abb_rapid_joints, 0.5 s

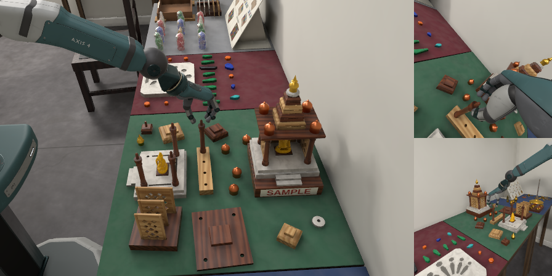R joints -12 27 96 20 0, 662 149 158, 0 0 -100, 98 21 0, 27, tips 15 26 125, 24 68 126, 7 68 125. Torso joints 574. Base. Camera 685 -630 766, -1 75 -66, 100 -2 -4
MoveAbsJ [-12.5,26.8,95.6,20.4,0.1], vmax, fine, tool0;
g_MoveTo 27.3;
Set_thumb [14.8,25.6,124.8];
Set_index [23.7,67.7,125.7];
Set_middle [6.8,68.0,125.3];
Set_torso [573.8];
Set_base [0.0,0.0,0.0];

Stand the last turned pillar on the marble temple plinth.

MoveAbsJ [-12.5,30.4,97.7,14.7,0.2], vmax, fine, tool0;
Set_thumb [14.8,25.7,124.8];
Set_index [23.7,67.6,125.7];
